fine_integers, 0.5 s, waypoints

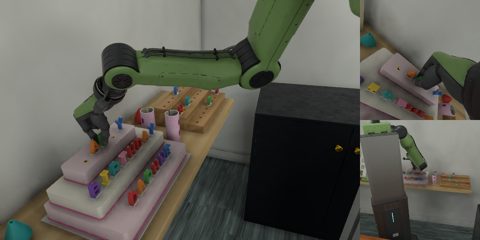R 444 -381 140, -9 -14 -99, 85 -53 0, 0, tips 15 35 125, 16 56 126, 6 45 65, -10 42 58. Base. Camera 333 184 478, -14 -87 -48, -98 18 -4
44394,-38074,14014,26696,14837,-2229,0,1544,3519,12470,1623,5559,12609,647,4466,6486,-1010,4211,5769,0,0,0

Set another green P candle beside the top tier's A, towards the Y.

44395,-38098,14100,26682,14790,-2222,521,1551,3113,12462,1601,5961,12608,647,4464,6470,-1005,4129,5818,1,-1,-1
